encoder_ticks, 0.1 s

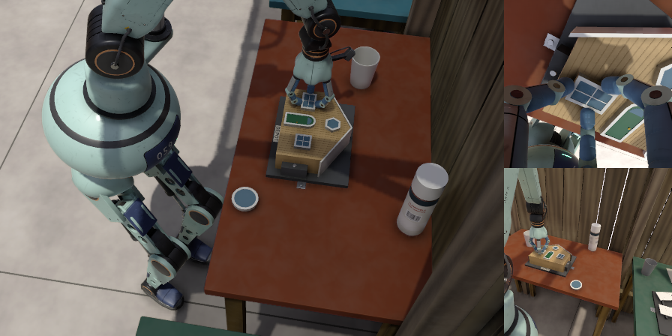R joints -35 21 120 -9 32 113, 324 239 890, 0 0 -100, 34 -94 0, 35, tips 0 -25 146, 22 12 146, -23 12 146. Torso joints 259. Base. Camera 671 -666 1968, -28 50 -82, 87 49 0
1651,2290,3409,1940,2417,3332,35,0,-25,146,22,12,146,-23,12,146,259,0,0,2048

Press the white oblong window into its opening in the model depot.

1652,2289,3409,1941,2418,3330,37,0,-28,146,24,13,146,-25,13,146,259,0,0,2048
